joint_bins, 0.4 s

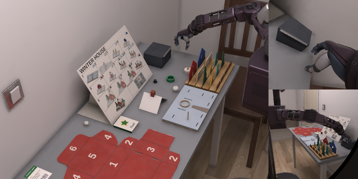R joints 98 52 -121 74 72 -34 46, 626 -341 84, 5 0 -100, 99 -12 5, 50, tips 13 8 105, 20 70 105, 5 71 105, -8 34 56, -18 33 50. Torso joints 631. Base. Camera -273 1214 1242, 49 -61 -63, -80 -59 -5

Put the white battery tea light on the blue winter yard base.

130 131 128 136 126 128 127 157 128 128 128 128 128 128 128 128 128 128 128 128 128 128 128 128 128 128 128
